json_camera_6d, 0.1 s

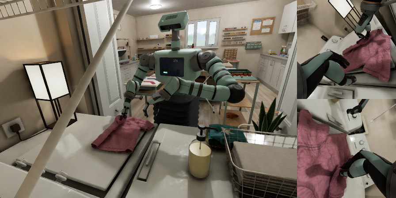R -151 105 892, -33 92 21, -2 21 -98, 0, tips 12 30 106, 18 40 105, 3 39 106. L 15 84 778, -12 95 30, 96 3 29, 35, tips 13 -16 104, 18 -63 105, 4 -64 105. Base. Camera 470, -6 -93 -35
{"right": {"position": [-0.151, 0.105, 0.892], "rotation": [0.945, 0.324, 0.046, -0.025, 0.211, -0.977], "gripper": 0.000, "thumb": [0.012, 0.030, 0.106], "index": [0.018, 0.040, 0.105], "middle": [0.003, 0.039, 0.106]}, "left": {"position": [0.015, 0.084, 0.778], "rotation": [-0.268, -0.320, 0.909, 0.956, 0.026, 0.291], "gripper": 0.035, "thumb": [0.013, -0.016, 0.104], "index": [0.018, -0.063, 0.105], "middle": [0.004, -0.064, 0.105]}, "base": [0.000, 0.000, 0.000]}

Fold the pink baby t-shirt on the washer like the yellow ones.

{"right": {"position": [-0.142, 0.111, 0.893], "rotation": [0.939, 0.340, 0.053, -0.022, 0.211, -0.977], "gripper": 0.000, "thumb": [0.015, 0.059, 0.093], "index": [0.015, 0.024, 0.097], "middle": [0.004, 0.030, 0.100]}, "left": {"position": [0.015, 0.084, 0.778], "rotation": [-0.268, -0.320, 0.909, 0.956, 0.026, 0.291], "gripper": 0.035, "thumb": [0.013, -0.016, 0.104], "index": [0.018, -0.063, 0.105], "middle": [0.003, -0.063, 0.106]}, "base": [0.000, 0.000, 0.000]}
